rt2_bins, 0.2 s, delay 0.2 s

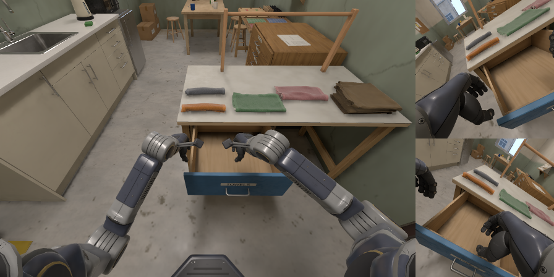R 496 -112 894, 4 16 -99, 100 1 5, 31, tips 15 23 124, 22 69 125, 4 70 125, -13 70 122, -27 72 109. L 515 86 874, 5 -15 -99, -100 -1 -5, 42, tips 15 -18 124, 21 -76 125, 4 -75 126, -13 -76 121, -27 -78 109. Base. Head 0 48. Camera 112 0 1414, 67 0 -74, 0 -100 0

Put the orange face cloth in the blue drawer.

0 128 128 128 128 128 128 173 128 128 128 128 128 128 128 128 128 128 128 128 128 128 128 128 128 128 128 128 128 143 128 128 128 128 128 128 128 128 128 128 128 128 128 128 128 145 126 128 128 128
